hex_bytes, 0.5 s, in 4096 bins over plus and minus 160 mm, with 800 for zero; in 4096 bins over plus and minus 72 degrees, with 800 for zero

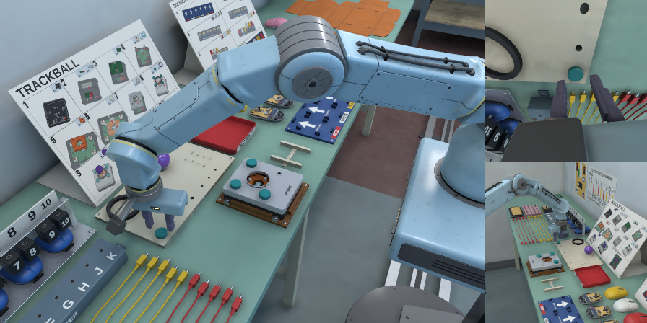R -184 634 556, 0 100 0, 98 0 -20, 34. Camera 680, 0 65 76, 100 0 0

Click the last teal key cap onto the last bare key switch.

8007FF8AF80080080088D
